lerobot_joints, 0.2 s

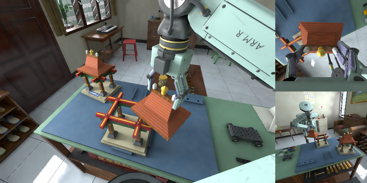R joints 87 112 -47 118 -48 112 96, 504 -102 319, 1 -1 -100, -75 -66 0, 93. Torso joints 610. Base. Camera 240 -5 567, 75 -4 -66, -6 -100 0
{"j1.pos": 87.4, "j2.pos": 111.9, "j3.pos": -47.1, "j4.pos": 117.9, "j5.pos": -48.0, "j6.pos": 112.5, "j7.pos": 96.4, "grip.pos": 78, "t1.pos": 609.8, "forward.pos": 0.0, "left.pos": 0.0, "turn_left.pos": 0.0}

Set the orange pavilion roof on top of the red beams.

{"j1.pos": 79.8, "j2.pos": 112.7, "j3.pos": -47.2, "j4.pos": 116.8, "j5.pos": -47.6, "j6.pos": 112.3, "j7.pos": 94.3, "grip.pos": 70, "t1.pos": 609.8, "forward.pos": 0.0, "left.pos": 0.1, "turn_left.pos": 0.0}
